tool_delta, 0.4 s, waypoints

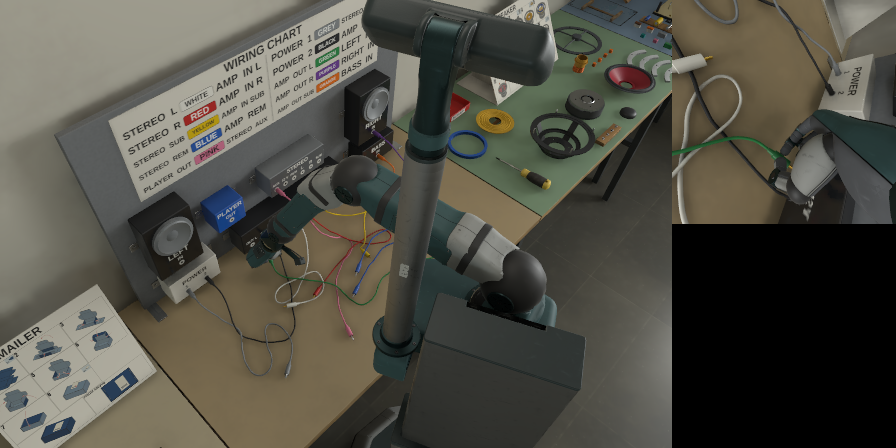R -193 1283 943, 17 82 55, -89 37 -27, 2, tips 19 34 107, 18 56 108, 7 46 62. Base. Camera 1326, 0 77 64, 100 0 0

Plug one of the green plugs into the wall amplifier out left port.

R510492505497526545498t501506496i501495498m500500500 B500500501
